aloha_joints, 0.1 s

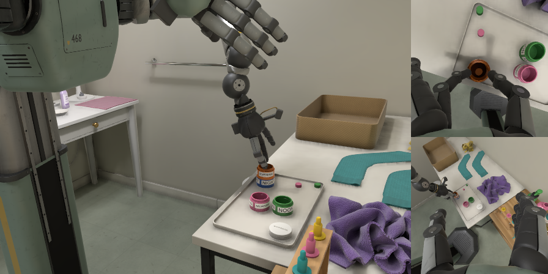R joints 89 75 -61 134 -63 8 -153, 499 -179 444, 50 56 -66, 68 -73 -10, 126, tips 0 -75 145, 23 74 147, 0 74 147, -23 74 147. L joints 93 43 -124 115 -50 -30 -115, 515 210 83, 35 -1 -94, 0 -100 1, 31, tips 0 25 145, 23 -101 130, 0 -23 146, -23 -101 130. Torso joints 811. Camera 584 -709 473, -24 91 -33, 97 24 -4
[1.625, 0.750, -2.165, 2.001, -0.874, -0.515, -2.005, 0.24, 0.000, 0.025, 0.145, 0.023, -0.101, 0.130, 0.000, -0.023, 0.146, -0.023, -0.101, 0.130, 1.561, 1.309, -1.056, 2.341, -1.102, 0.132, -2.675, 1.00, 0.000, -0.075, 0.145, 0.023, 0.074, 0.147, 0.000, 0.074, 0.147, -0.023, 0.074, 0.147, 0.811]

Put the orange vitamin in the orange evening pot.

[1.632, 0.751, -2.163, 2.004, -0.881, -0.511, -2.001, 0.29, 0.000, 0.028, 0.145, 0.023, -0.102, 0.129, 0.000, -0.026, 0.146, -0.023, -0.102, 0.129, 1.560, 1.309, -1.056, 2.342, -1.102, 0.131, -2.675, 1.00, 0.000, -0.075, 0.145, 0.023, 0.074, 0.147, 0.000, 0.074, 0.147, -0.023, 0.074, 0.147, 0.811]
